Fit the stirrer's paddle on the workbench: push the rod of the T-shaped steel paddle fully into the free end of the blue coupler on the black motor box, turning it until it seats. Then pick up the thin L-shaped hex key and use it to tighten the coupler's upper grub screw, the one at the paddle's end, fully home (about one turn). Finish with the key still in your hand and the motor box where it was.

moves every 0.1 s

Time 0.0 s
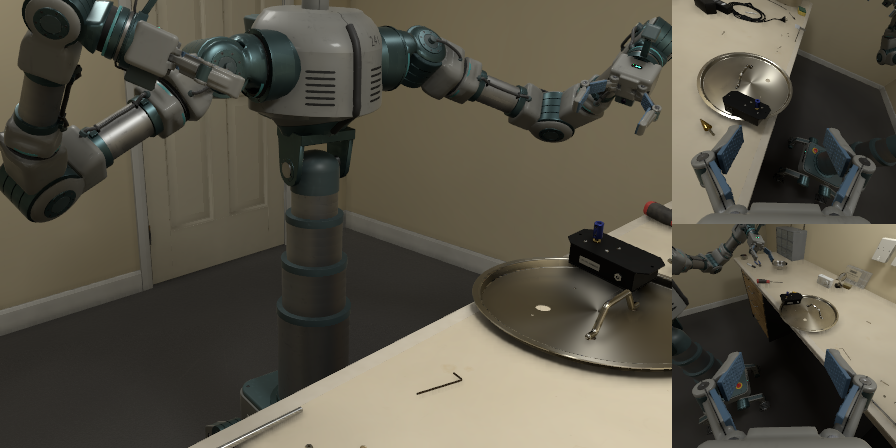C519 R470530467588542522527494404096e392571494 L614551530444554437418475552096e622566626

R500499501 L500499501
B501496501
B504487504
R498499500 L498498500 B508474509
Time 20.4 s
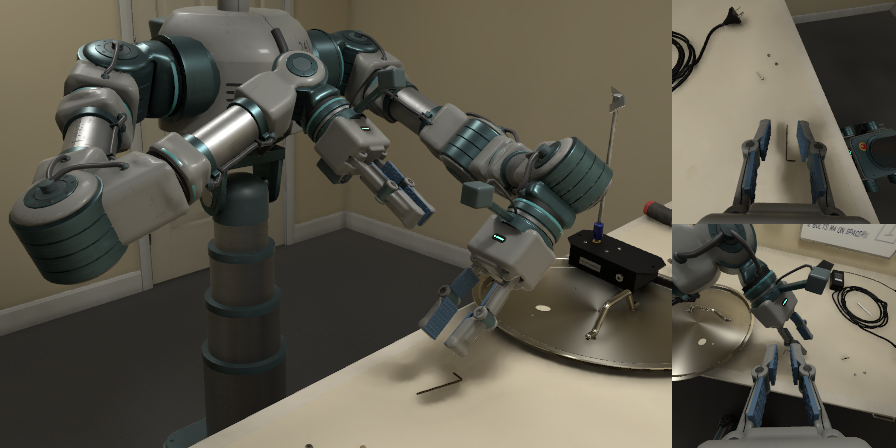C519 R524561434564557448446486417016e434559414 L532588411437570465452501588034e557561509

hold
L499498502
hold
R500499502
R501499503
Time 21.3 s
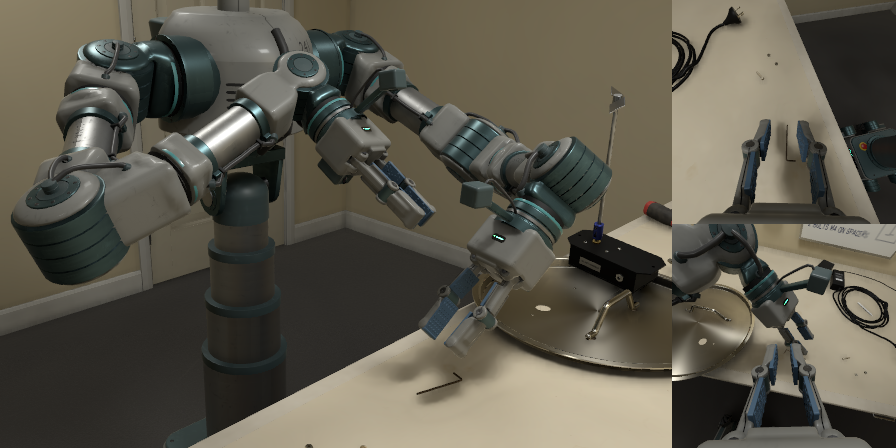C519 R524561434564557448446486417016e434559414 L532588411437570465452501587034e557561509

L491518501
L491521500
L492519500500500501500
L495514501
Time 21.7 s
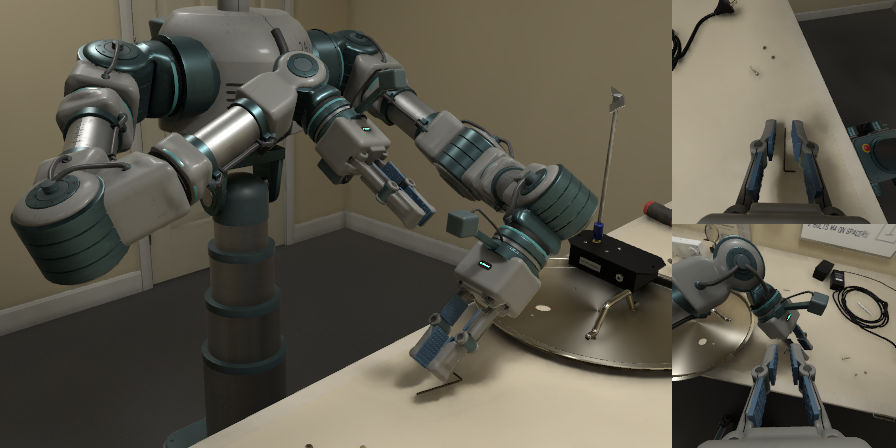C519 R524561434564557448446486417016e434559414 L528596410437569465452500588020e554565509

L498510502
L500504503
hold
L501499502
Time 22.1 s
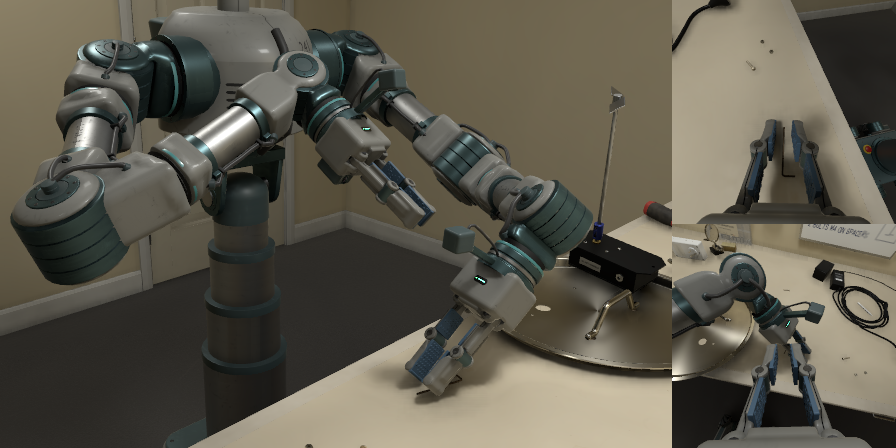C519 R524561434564557448446486417016e434559414 L528600411437569465452500588020e554566510

hold
hold
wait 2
L500497503
L501497503
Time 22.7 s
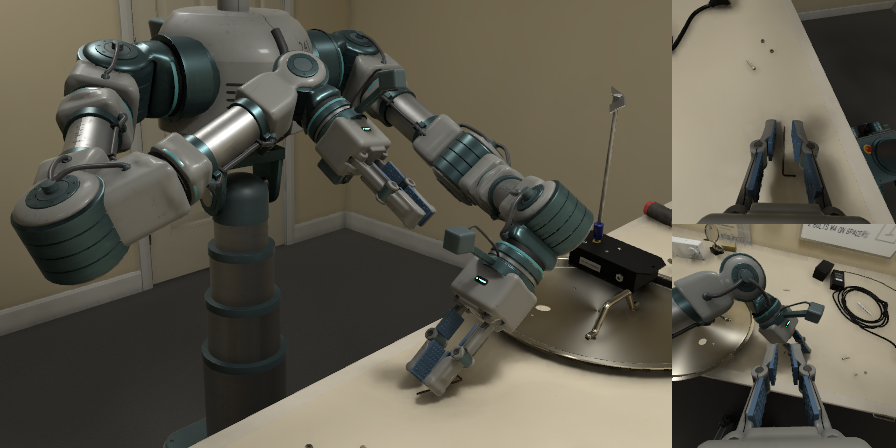C519 R524561434564557448446486417016e434559414 L528600411437569465452500588020e554566510

hold
hold
hold
L499500502
L500501502
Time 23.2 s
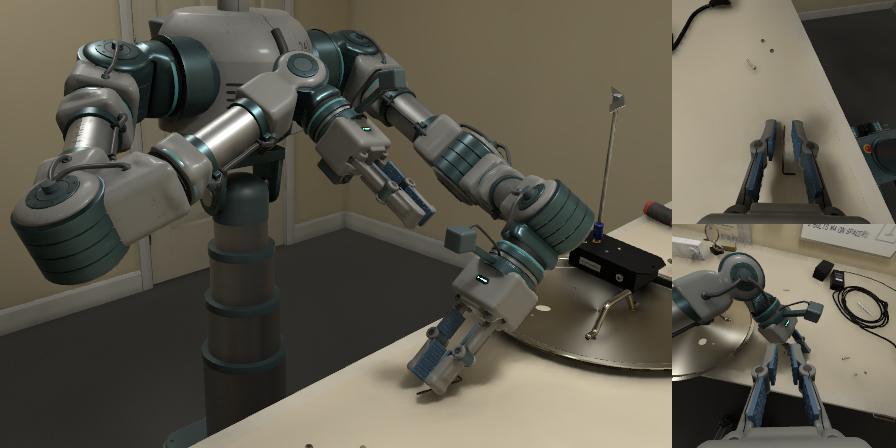C519 R524561434564557448446486417016e434559414 L528600411437569465452500588020e554567510

hold
L500499502
hold
hold
L500500502
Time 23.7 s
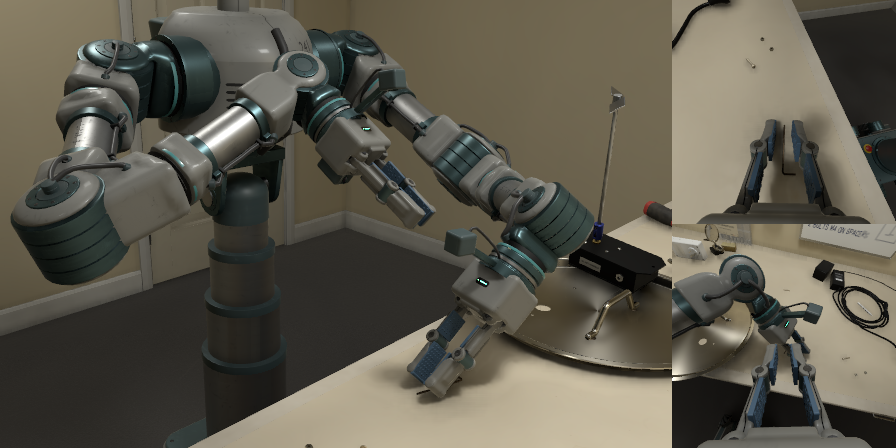C519 R524561434564557448446486417016e434559414 L528600411437569465452500588020e554567510

L500501502
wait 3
L499500502
L499501502
hold
hold
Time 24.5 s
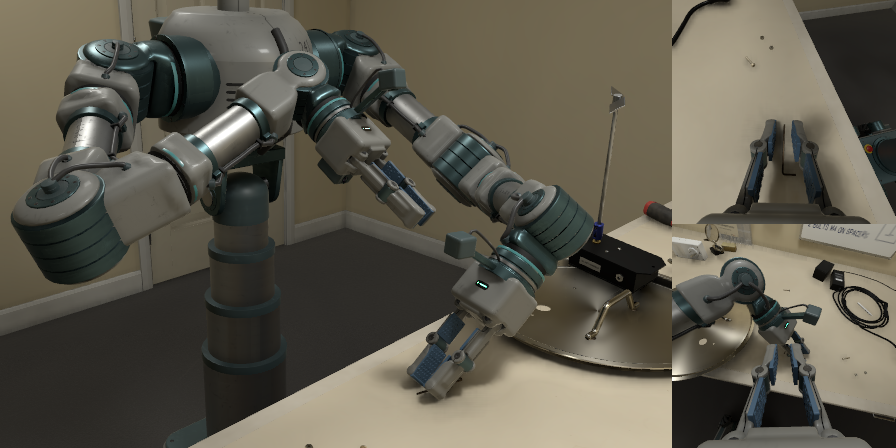C519 R524561434564557448446486417016e434559414 L528601411437569465452500588020e554567510

L500501502500500500480
hold
hold
hold
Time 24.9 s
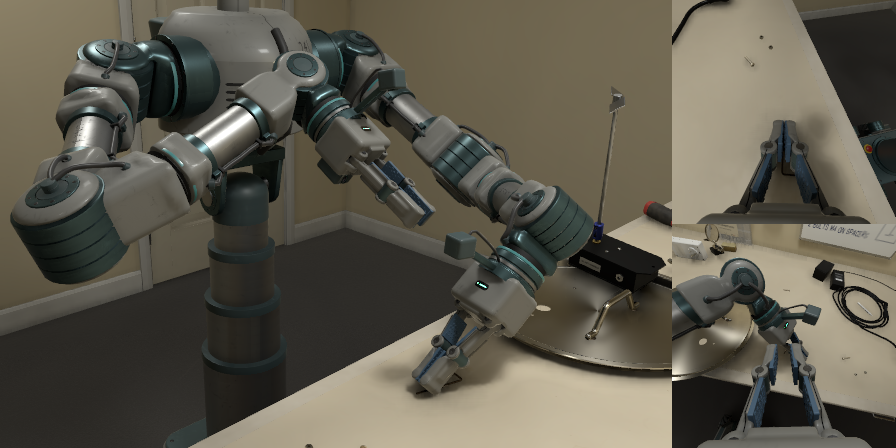C519 R524561434564557448446486417016e434559414 L528601411437569465452500588001e554567510

hold
L500500501
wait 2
L500493501
L500486502500499500500
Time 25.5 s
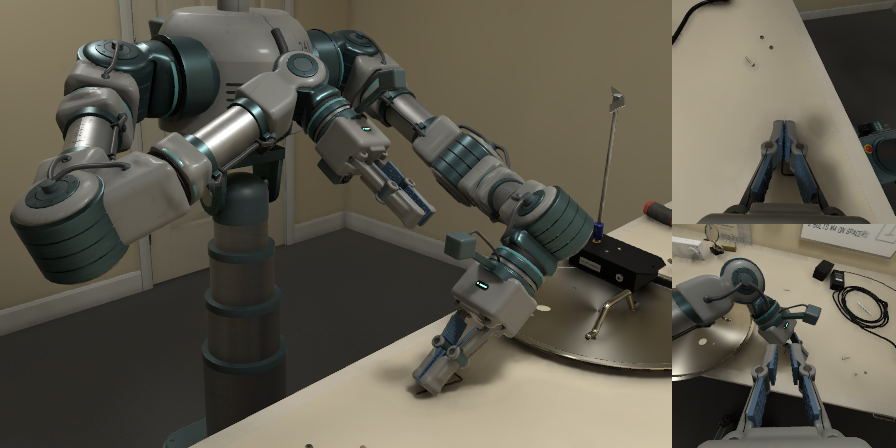C519 R524561434564557448446486417016e434559414 L528601411437569465452500587000e554567510

L502480503502494502500
L506481505504488505500
L512486506507478509500e511512516
L516493508509469513500e513521523
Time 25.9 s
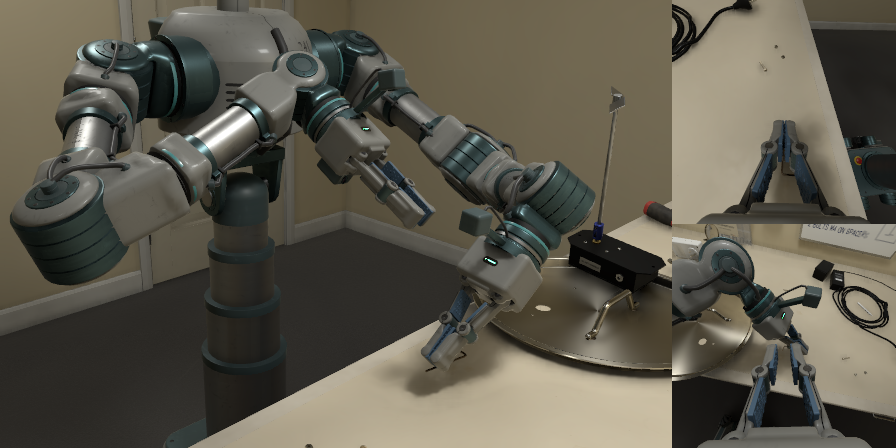C519 R524561434564557448446486417016e435559414 L531594412440568458436491576000e558568514

L517496510510466516500e512522526
L517496510510466517500
L516495511509467518500
L515494512509467520500
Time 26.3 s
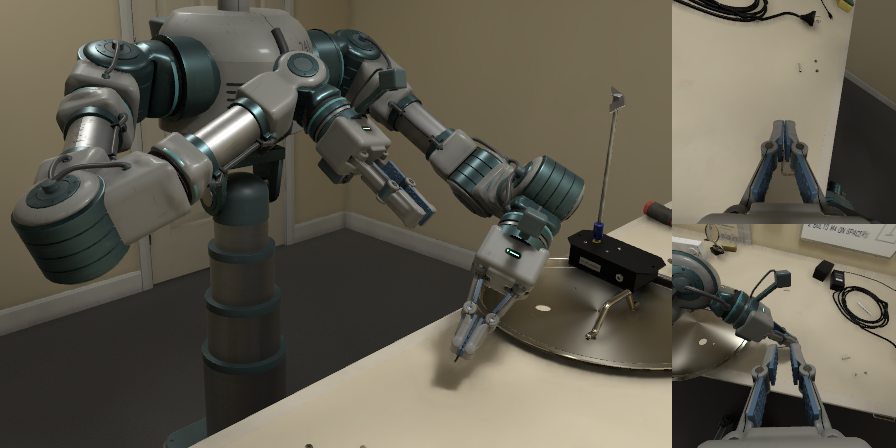C519 R524561434564557448446486417016e434559414 L539593415451562439413464533000e564577526

L515493513508467521500
L515493514507468522500e501520523
L514492516505468524500e497522522
L513491517504469525500e494521522
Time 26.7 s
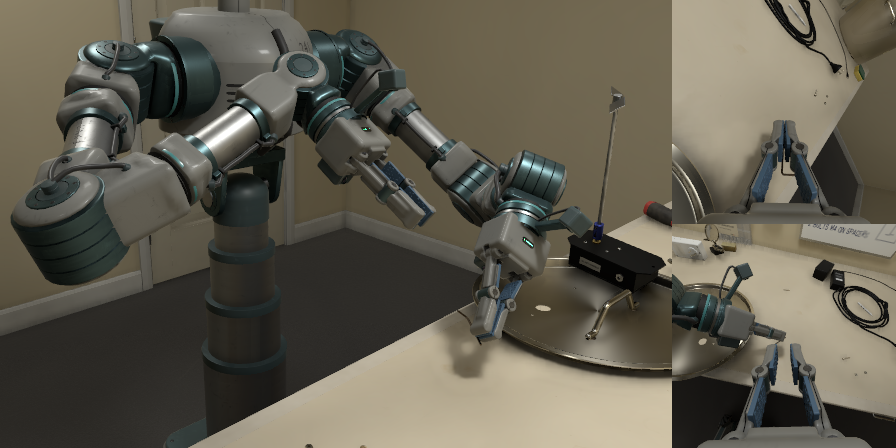C519 R524561434564557448446486417016e434559414 L546590421465556425425435487000e565586537

L512489518503470525500e491521520
R500499502 L512489519502470526500
L511488520500471528500
R502499503 L511486521499472529500
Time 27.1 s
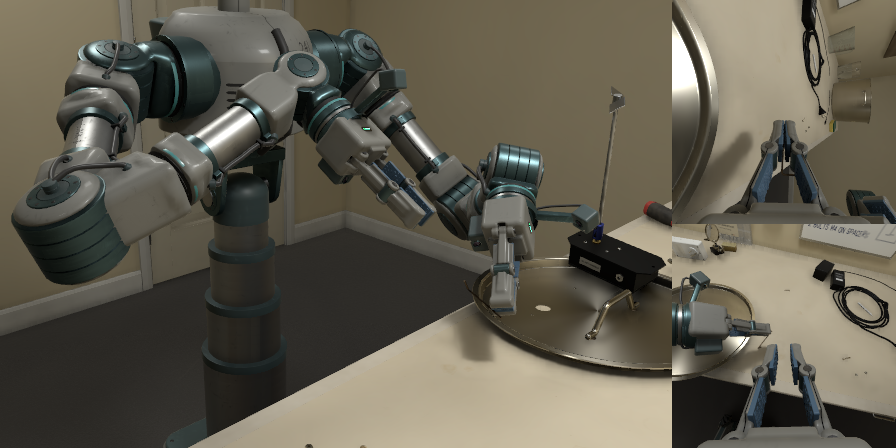C519 R524561434564557448446486417016e435559414 L552586429481548414468414459000e560596546

R513500514e519491501 L510485523497473529500
R524501525e535481503 L509485524496473529500
R530502531e541478506 L510484526494474530500
R531502532e542477510 L509482527492477530500
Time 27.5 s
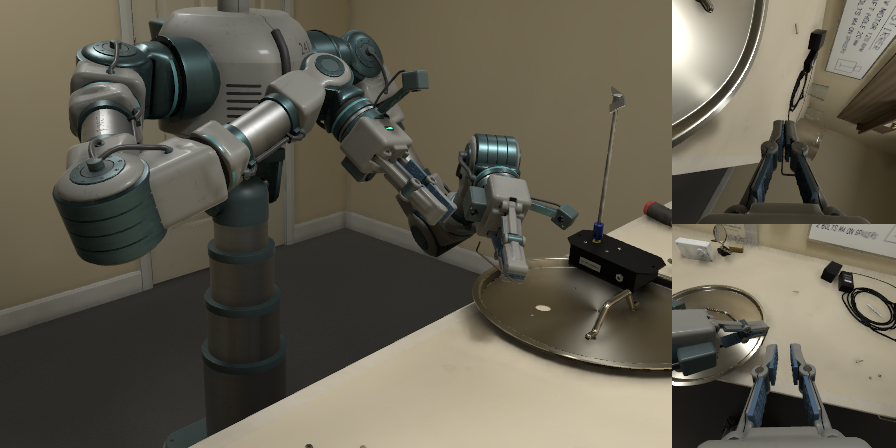C519 R533562442564557448445486417016e447553415 L557580439499538408524410462000e549606552

R530502532e541474512 L506484523492482525500
R527502529e536474513 L503488517494487518500
R517501517e521485509 L501494509497493510500
R505499506e507496504
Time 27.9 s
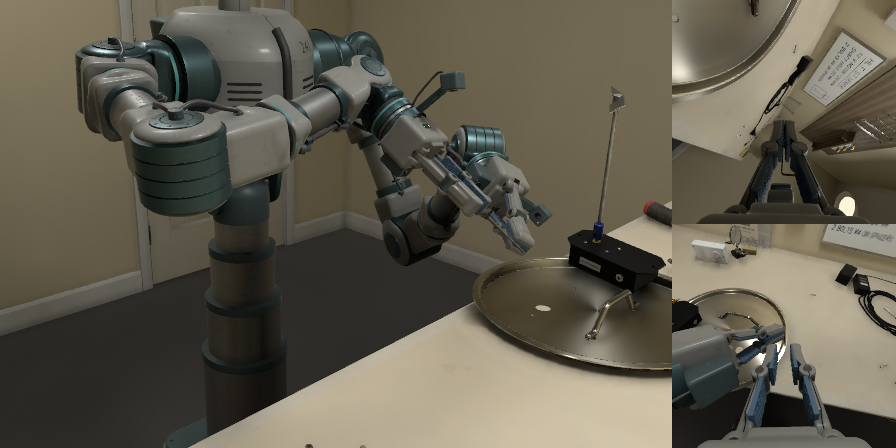C519 R544564453563557448445485418016e462543420 L559575447509532405554419478000e538612554

hold
R498498500 L498498499500500500500
R498498500500500500500
hold
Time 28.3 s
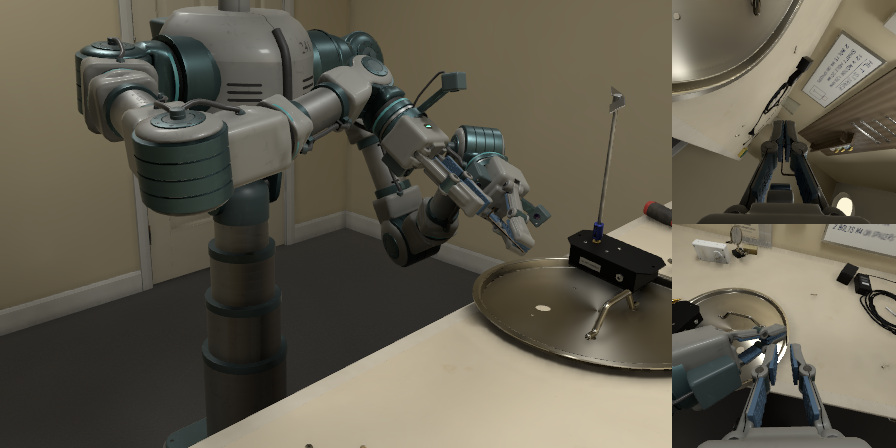C519 R544564453563557448445486417016e462543419 L559575447509532406555419478000e538612553

R499499501 L498499499
hold
L498498499
R499498501
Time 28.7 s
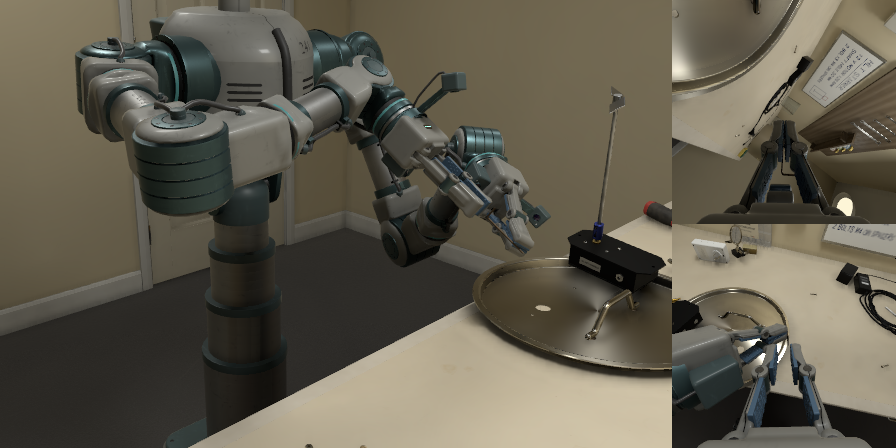C519 R544564453563557448445486418016e462543420 L559575446509532405555419478000e537612553

hold
L499499501
R500500498e497497498
R502503493e494489495
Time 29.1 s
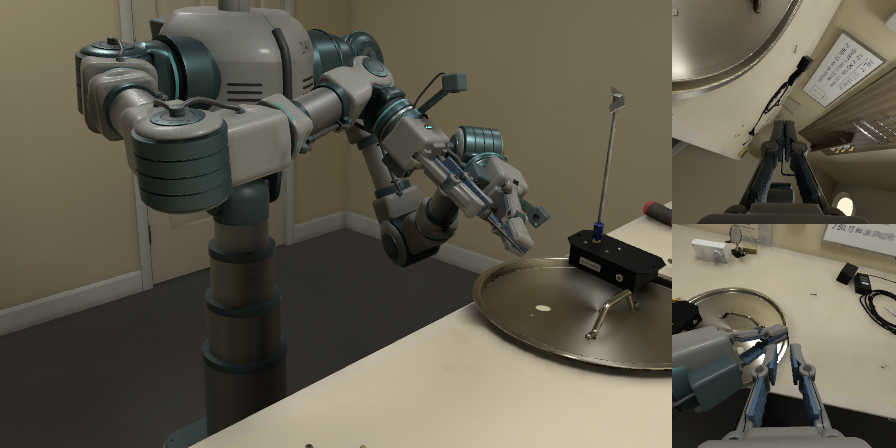C519 R545564452563557448445486417016e462543419 L559575446509532405555419478000e537612553

R504505490e493489495
R506506490
R508506492
R508507493
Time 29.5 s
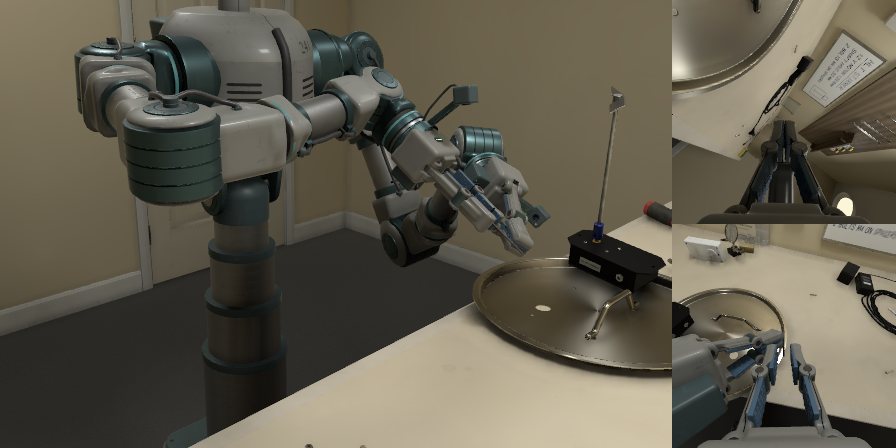C519 R547567448563558448445486418016e460540418 L559575446509532406555419478000e537612553

R507505495
hold
L499498501
R498498502500500500484
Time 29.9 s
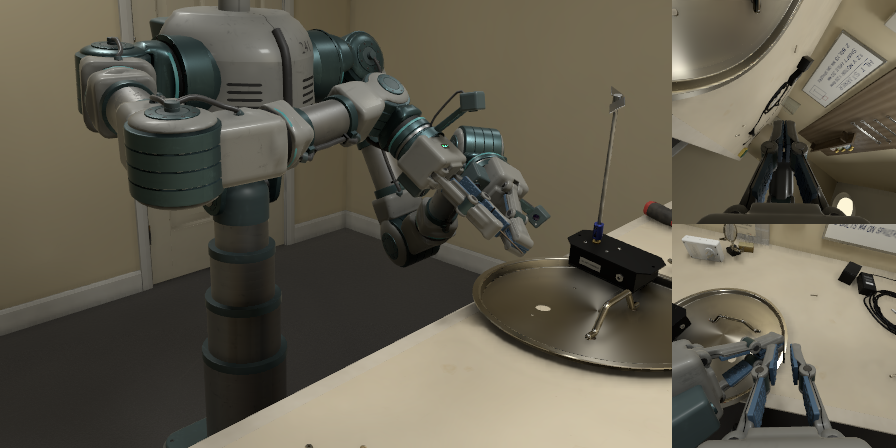C519 R549569447563558448445486418016e460541418 L559575446509532406555419478000e537612553

hold
hold
hold
hold
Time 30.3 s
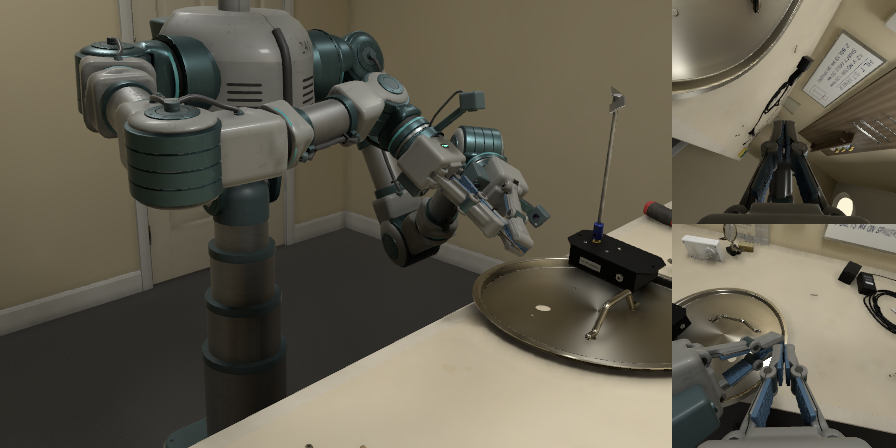C519 R549569447563558448445486418001e460541418 L559575446509532406555419478000e537612553

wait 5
R499499500
hold
hold
R499498500 L499498501500500500524
hold
hold
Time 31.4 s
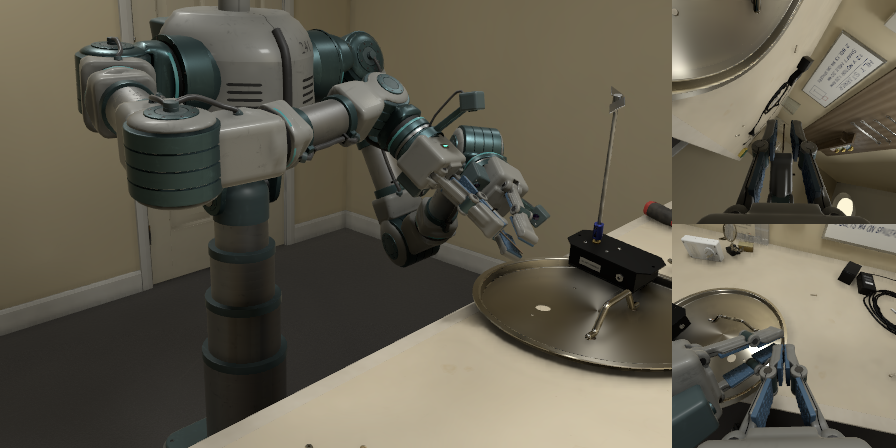C519 R549568446563558448445486418001e460541418 L559575446509532406555420478026e537612553

hold
hold
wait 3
L502499507
L505499516500501498514
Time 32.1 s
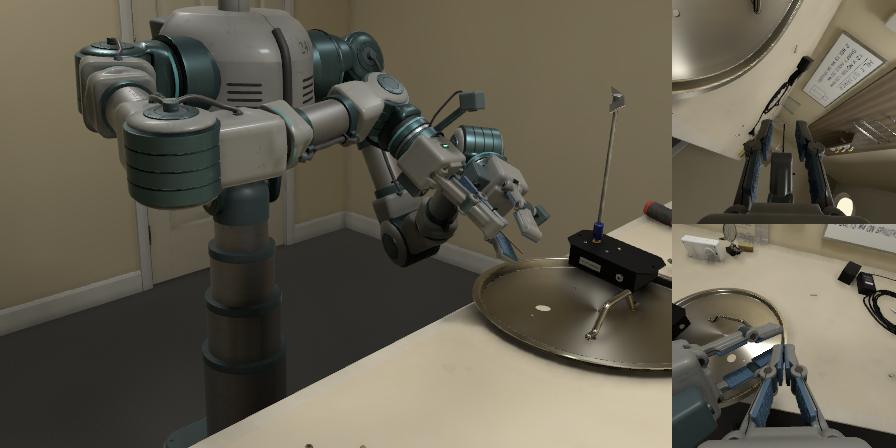C519 R549568446563558448445486418001e460541418 L559575447509532406555419478030e538612554

L505498527501503492500
L505497537502505483500
L504495545503508472500
R500499503501499500500 L504493549503510463500
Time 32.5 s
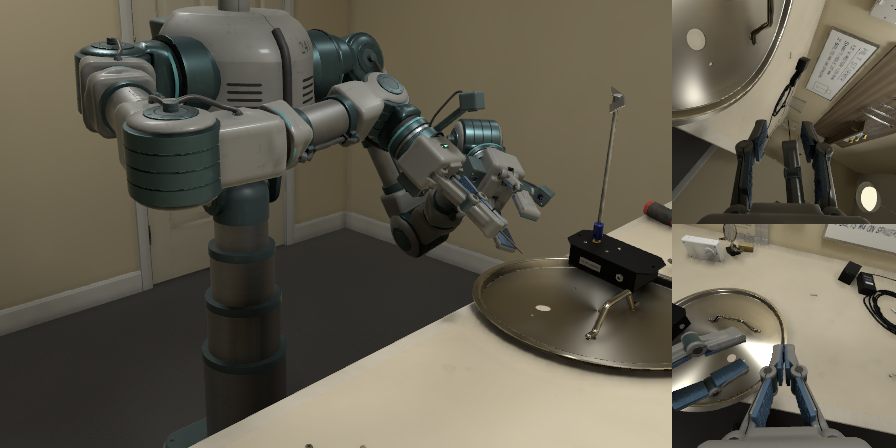C519 R549568446563558448445486418001e460541418 L562574462510532406532409473044e545611570

R506502514505496502500 L506492549503511458500
R513505526510493503500 L509492547504511457500
R519507537516490504500 L514491544504510457500e529460570
R521509542520488504500 L518490541504510458500
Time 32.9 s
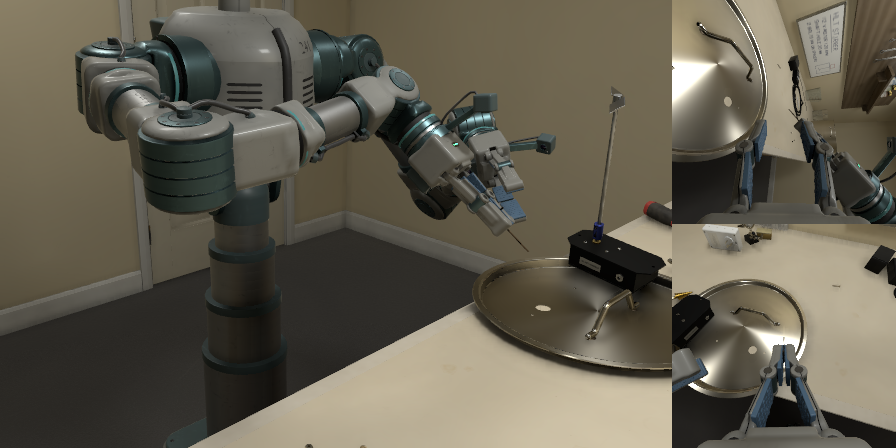C519 R555571456565567463454496411001e464544421 L567571482514529405468411468044e558599599

R521508542522487503500 L522490538504509458500
R520505539523487501500e507515507 L525488534503508458500
R518502535525488500500e504516506 L530487529503507457500
R516500531525489499500 L534487525504505457500
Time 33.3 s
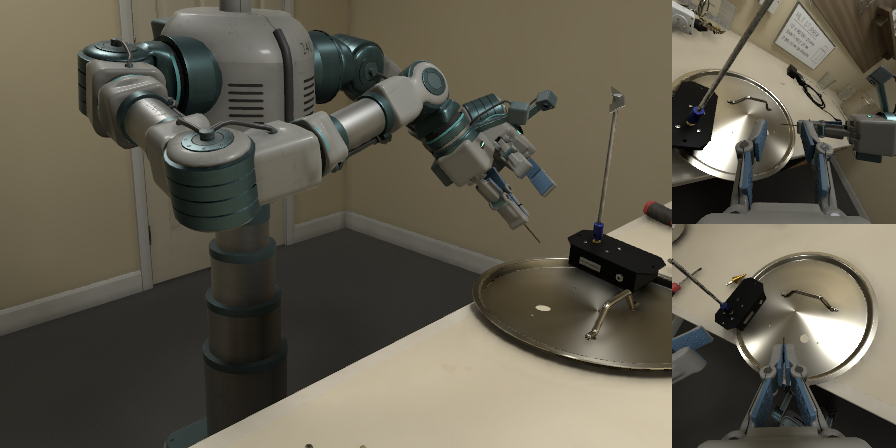C519 R563574472566575494468522408001e468550424 L576567496518524405423443471044e564574625

R515499527526490497500 L539486521504504458500
R514498523527492496500 L542486516504503460500e505455517
R513498518527494495500 L536489503502501470500e510473502
R512499513527495494500 L525494491501500482500e513495489
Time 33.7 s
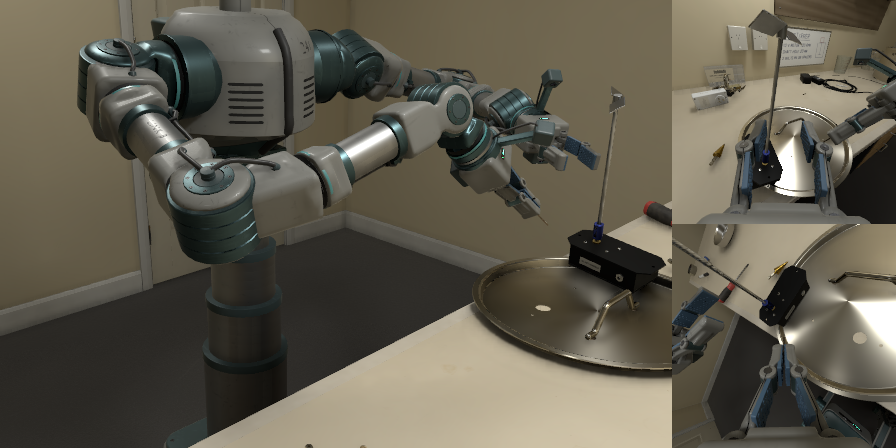C519 R572573483568564535483560422001e468560427 L595562502524516404403503476044e567555633

R511501507527497494500 L516499482501499492500e514511481
R510502502528499494500 L509501477e514519476
R509505497528501493500 L504501479e511521477
R508510493528504493500 L501501484
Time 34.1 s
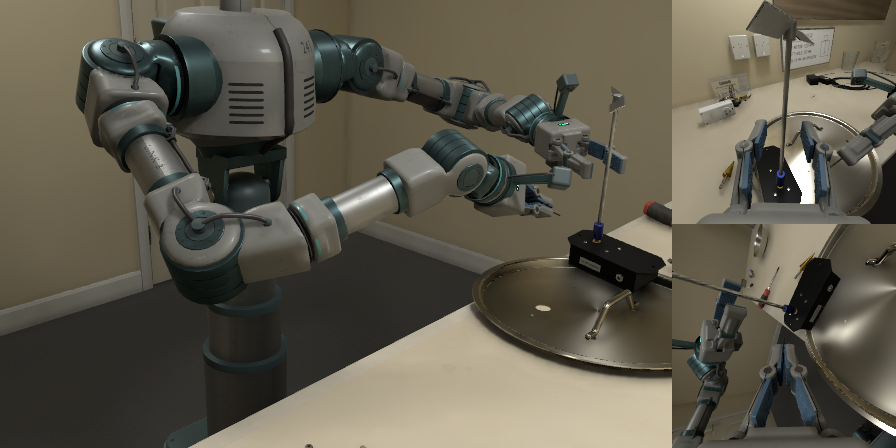C519 R577575484572538558491588453001e464575432 L601562494526515404404510476044e572561624

R507515489529506493500 L500500491500500500500
R505519487527508494500 L498498497
R508515495518507496500
R512507506508503498500
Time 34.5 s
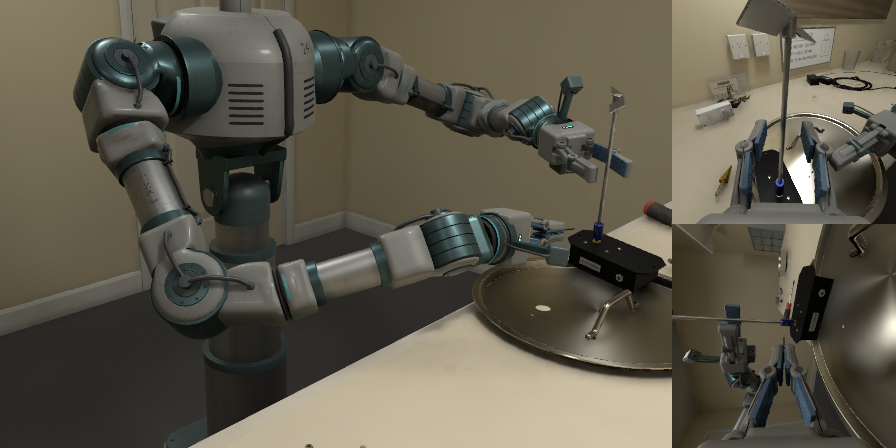C519 R580583480580510559497599488001e459592443 L601562491526515404404510476044e573563621

R513501511
R510500509 L499499500
R504499505
hold
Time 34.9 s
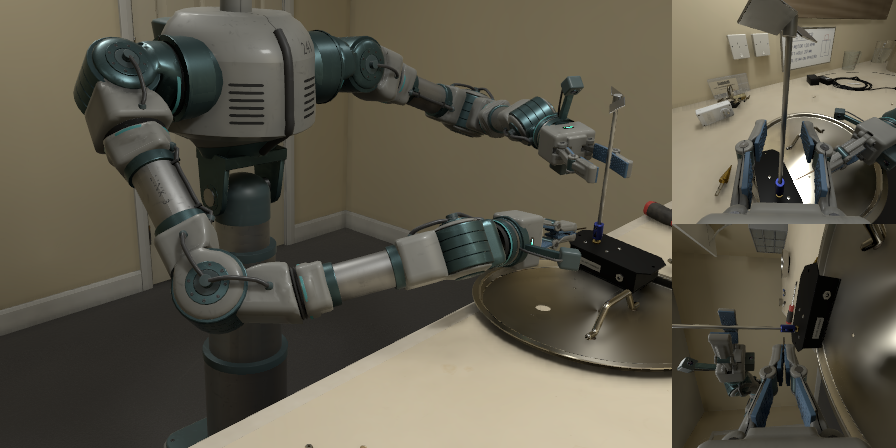C519 R586584483581508559497599490001e463592446 L601563491526515404404510476044e573564621

hold
hold
hold
R499498500
R501499500494500495500 L498498501500500500472
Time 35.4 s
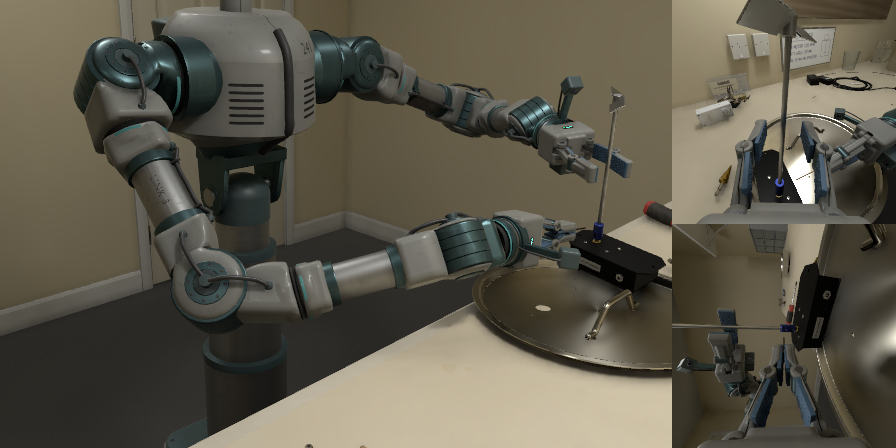C519 R585584483581509559497599489001e463592446 L601562491526515404404510476044e573564621

R504501501482499485500 L499498500
R505502501472497478500 L500499500
R503501501469497476500
R501499501468497476500 L499498501500500500484
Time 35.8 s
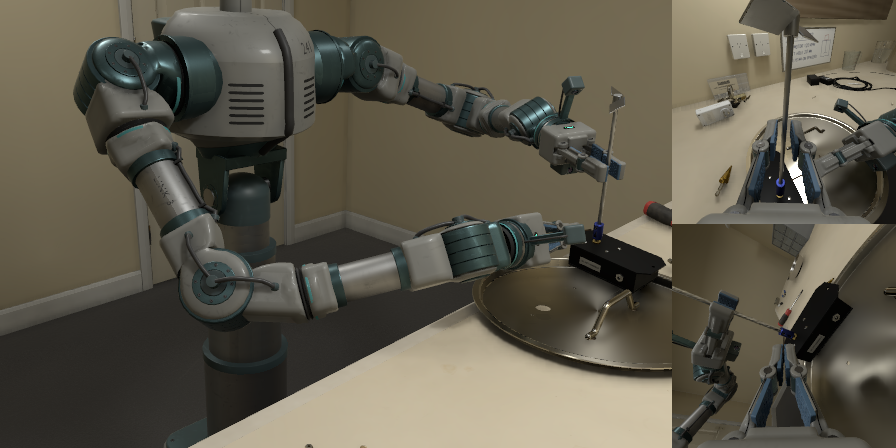C519 R588585483581508558523586455001e465593449 L601563491525515404403510476016e573563621

R499498500468497476500 L498498500
R499498500468496476500
R499498501468496476500
R500498501469496476500
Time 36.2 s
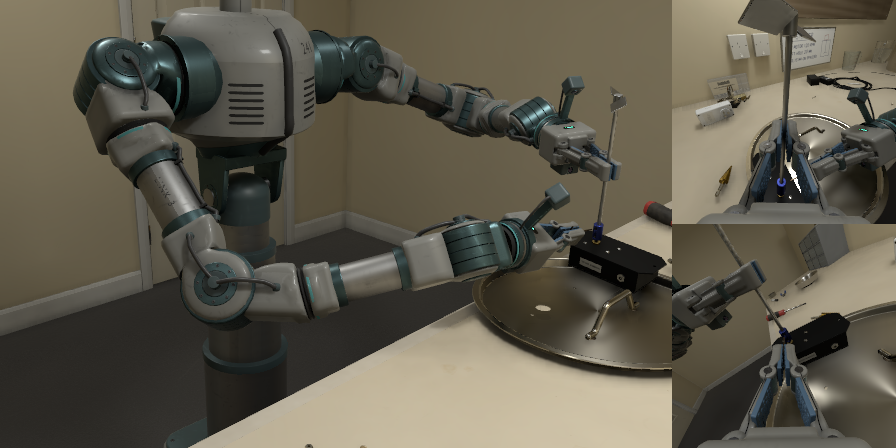C519 R588585483581509558547549427001e465593450 L601562491525515404403510476004e573564621

R500498501469496475500
R499498501468497475500
R499498500468497475500
R499498500468497476500 L498498501
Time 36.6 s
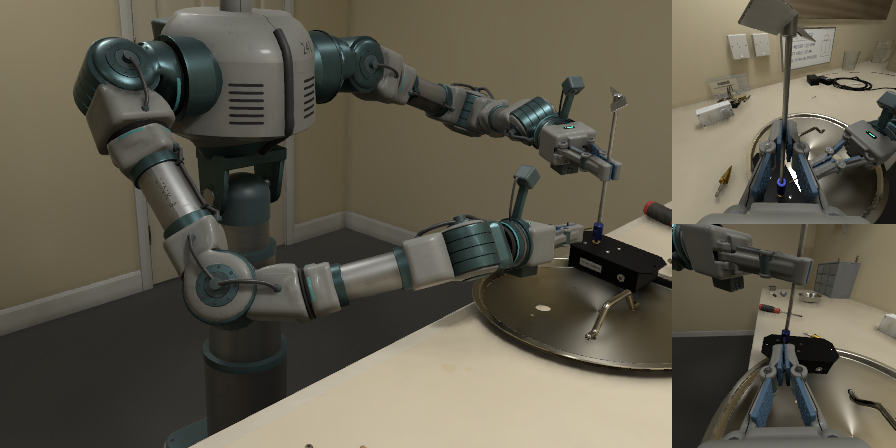C519 R588585484581508558558484420001e466594451 L601562491525515404403510476004e573564621

R500498500469496476500e504501507 L498496500
R499498501468496476500 L498495500
R499498501468496476500
R499498501468497476500
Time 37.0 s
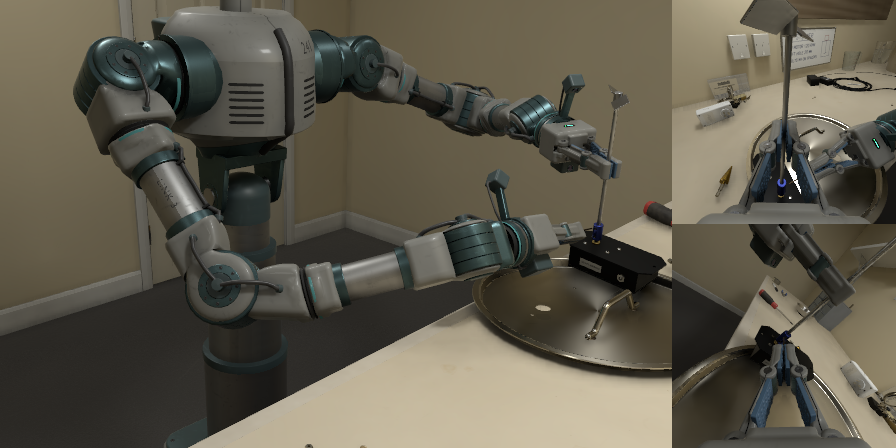C519 R589585484581509558547432444001e466594452 L601562491525515404403510476004e573563621

R499497501469497475500 L498500500
R499498501475497480500 L498502501
R499498500487498490500 L498502501
R499498500496499497500 L499502501
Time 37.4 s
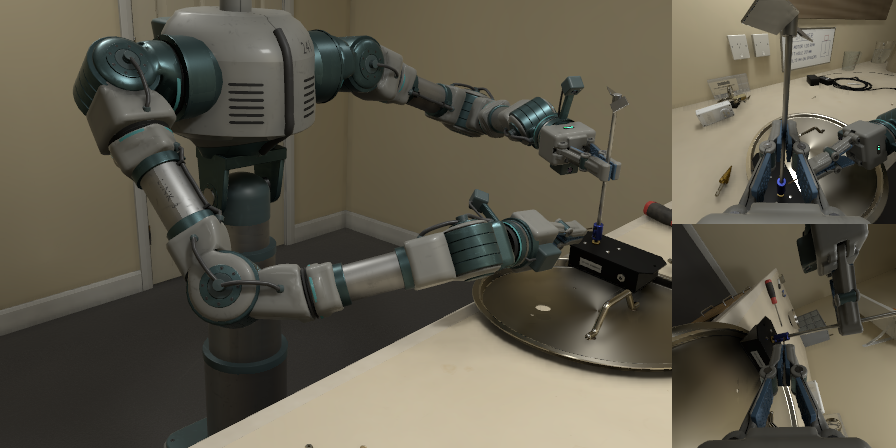C519 R589584484581508558527407475001e466595453 L601562491525514404403510476004e573564621

hold
hold
hold
hold
R502499497499497500500
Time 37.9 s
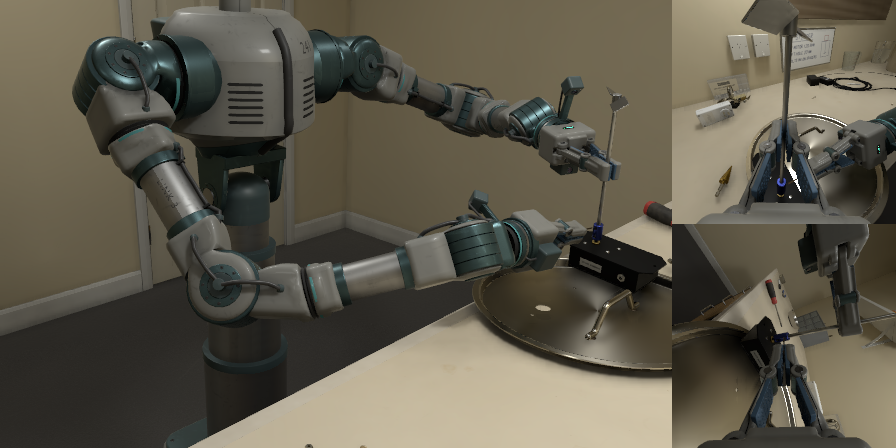C519 R589584484581508558527407476001e467595453 L601562491525514404403510476004e573564621

R504499495499494499500
R504498498500495499500
R503498501
hold
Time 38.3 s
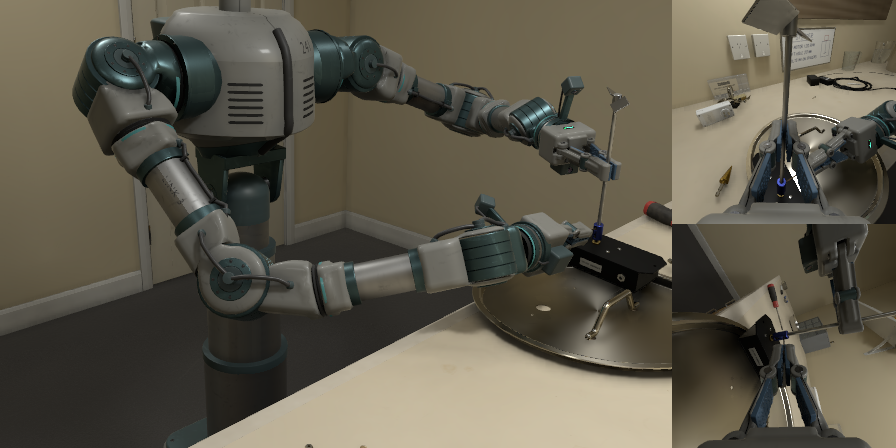C519 R591585483577508563528406478001e470592454 L601562491525514404404510476004e573564621

R500498501503500502500
R500499502516502513500
R500498502529504526500
R499499502536504532500
